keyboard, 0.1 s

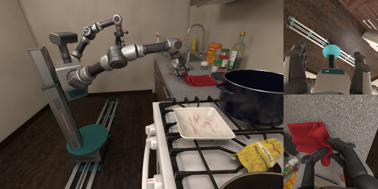R 262 321 826, 38 92 0, -92 38 -1, 5, tips 0 -13 145, 23 -2 144, 0 10 147, -23 -2 144. L -216 157 1358, 0 100 0, 51 0 -86, 126, tips 0 76 145, 23 -74 147, 0 -74 147, -23 -74 147. Base. Camera 1282, -3 47 88, 100 7 0

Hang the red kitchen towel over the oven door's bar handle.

R> a7 r24 s3 x5
